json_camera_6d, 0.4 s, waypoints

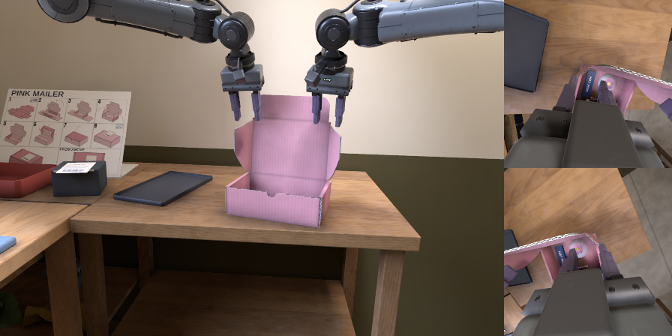R 181 -118 915, 6 82 57, 92 18 -36, 42. L -11 -137 976, 11 83 55, 97 2 -23, 42. Base. Camera 1130, 2 -97 -24
{"right": {"position": [0.181, -0.118, 0.915], "rotation": [0.397, -0.541, 0.741, 0.915, 0.177, -0.362], "gripper": 0.042}, "left": {"position": [-0.011, -0.137, 0.976], "rotation": [0.197, -0.560, 0.804, 0.974, 0.018, -0.227], "gripper": 0.042}, "base": [0.000, 0.000, 0.000]}

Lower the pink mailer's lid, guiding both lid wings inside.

{"right": {"position": [0.211, -0.115, 0.918], "rotation": [0.113, -0.671, 0.733, 0.982, 0.187, 0.020], "gripper": 0.042}, "left": {"position": [-0.034, -0.139, 0.994], "rotation": [0.434, -0.647, 0.627, 0.817, -0.010, -0.576], "gripper": 0.042}, "base": [0.000, 0.000, 0.000]}
